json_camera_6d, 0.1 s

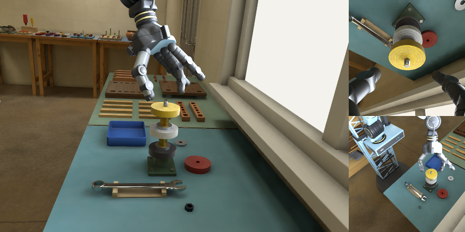R -24 -73 780, 27 96 1, 68 -20 70, 94, tips 0 -60 176, 30 123 158, 0 57 178, -30 125 157. Camera 441, 8 -94 -34
{"arm": {"position": [-0.024, -0.073, 0.780], "rotation": [-0.679, 0.182, 0.711, 0.682, -0.201, 0.703], "gripper": 0.094, "thumb": [0.000, -0.060, 0.176], "index": [0.030, 0.123, 0.158], "middle": [0.000, 0.057, 0.178], "ring": [-0.030, 0.125, 0.157]}}

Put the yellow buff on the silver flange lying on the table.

{"arm": {"position": [-0.026, -0.048, 0.789], "rotation": [-0.680, 0.182, 0.710, 0.682, -0.201, 0.704], "gripper": 0.094, "thumb": [0.000, -0.060, 0.176], "index": [0.030, 0.125, 0.157], "middle": [0.000, 0.057, 0.178], "ring": [-0.030, 0.125, 0.157]}}
